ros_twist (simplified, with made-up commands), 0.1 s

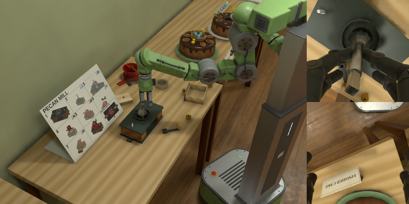R 341 -185 987, 0 0 -100, 0 100 0, 126, tips 18 -74 147, 18 74 147, -18 74 147, -18 -74 147. L 311 561 978, -5 3 -100, 86 -51 -6, 9, tips 18 12 146, 18 -13 148, -18 -31 146, -18 31 146. Base. Camera -741 1335 2078, 60 -47 -64, -61 -79 1

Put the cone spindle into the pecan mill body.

right_twist: {linear: {x: 0.000, y: 0.000, z: 0.000}, angular: {x: 0.00, y: 0.00, z: 0.00}}
right_gripper: {position: 0.126}
right_thumb: {thumb_x: 0.000, thumb_y: 0.000, thumb_z: 0.000}
right_index: {index_x: 0.000, index_y: 0.000, index_z: 0.000}
right_middle: {middle_x: 0.000, middle_y: 0.000, middle_z: 0.000}
right_ring: {ring_x: 0.000, ring_y: 0.000, ring_z: 0.000}
left_twist: {linear: {x: 0.002, y: 0.003, z: -0.028}, angular: {x: 0.00, y: 0.00, z: 0.00}}
left_gripper: {position: 0.000}
left_thumb: {thumb_x: 0.000, thumb_y: 0.000, thumb_z: 0.000}
left_index: {index_x: 0.000, index_y: 0.000, index_z: 0.000}
left_middle: {middle_x: 0.000, middle_y: 0.000, middle_z: 0.000}
left_ring: {ring_x: 0.000, ring_y: 0.000, ring_z: 0.000}
cmd_vel: {linear: {x: 0.000, y: 0.000}, angular: {z: 0.00}}
